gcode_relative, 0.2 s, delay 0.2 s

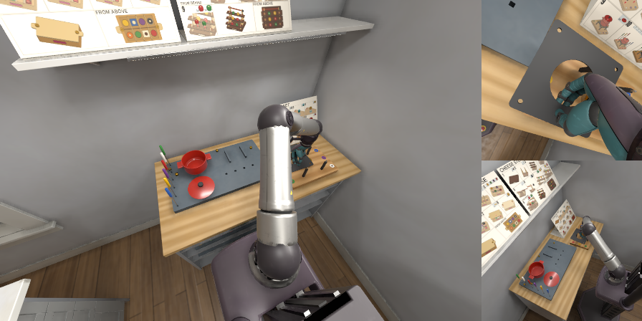R 409 -395 143, -54 9 -84, 82 -15 -55, 4, tips 15 43 120, 23 62 125, 5 60 125, -10 43 56, -22 42 51. Base. Camera 15 121 832, 60 -26 -76, -39 -92 0

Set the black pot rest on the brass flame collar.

G91 G1 X-2.9 Y-36.8 Z-1.7 A0.4 B0.3 C1.4 S0.0
M100 (thumb) 0.0 -2.0 1.2
M100 (index) 0.5 0.9 1.0
